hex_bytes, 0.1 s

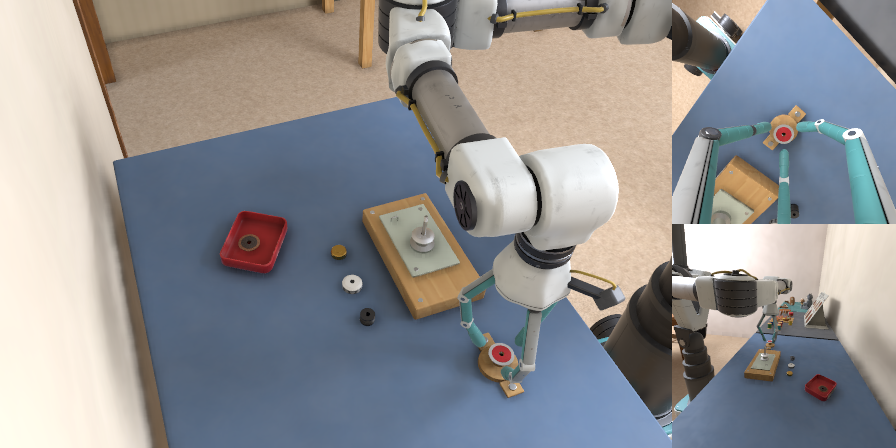R 216 720 429, 0 100 0, -86 0 -51, 45, tips 0 -29 200, 25 14 199, -25 15 199. Camera 759, 0 75 67, 100 0 0

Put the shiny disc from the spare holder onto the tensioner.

7FF7FD813800800800BD9800800800800800800800800800
